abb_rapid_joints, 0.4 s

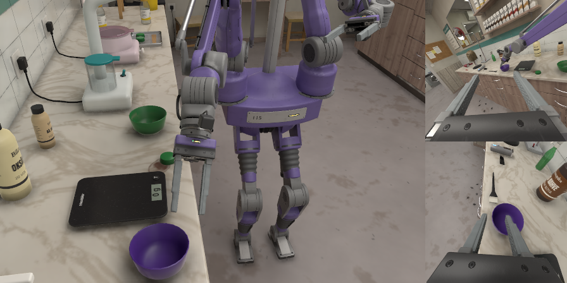R joints 17 31 103 5 34 161, 701 -399 115, 72 -20 -66, -9 -98 20, 42. L joints 15 -36 100 91 64 68, 332 50 309, 65 -76 -7, -74 -61 -27, 80. Torso joints 281. Camera 1240 -430 619, -83 12 -55, 15 99 0
T_ROB_R: MoveAbsJ [17.4,31.0,103.3,5.3,33.9,160.7], vmax, fine, tool0;
T_ROB_R: g_MoveTo 42.0;
T_ROB_L: MoveAbsJ [14.9,-36.3,99.7,91.4,64.1,67.7], vmax, fine, tool0;
T_ROB_L: g_MoveTo 80.0;
Set_torso [280.7];

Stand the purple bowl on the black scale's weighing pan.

T_ROB_R: MoveAbsJ [17.4,32.5,104.3,5.4,33.8,160.7], vmax, fine, tool0;
T_ROB_L: MoveAbsJ [14.8,-36.2,99.7,91.4,64.1,67.7], vmax, fine, tool0;
